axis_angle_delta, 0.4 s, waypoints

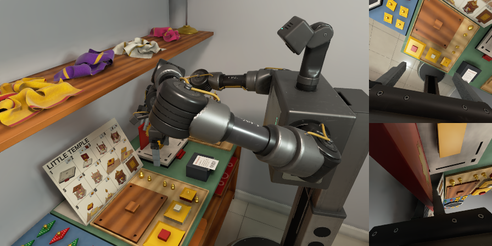R 743 -288 158, 16 60 -78, -97 25 0, 12. L 506 149 355, 0 0 -100, 0 -100 0, 110. Base. Camera 295 819 884, 16 -84 -51, -98 -19 0

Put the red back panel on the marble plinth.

right position: 0.0 0.0 -0.2; gripper: 3.4
left position: 0.0 0.0 0.0
base: 0.0 0.0 0.0
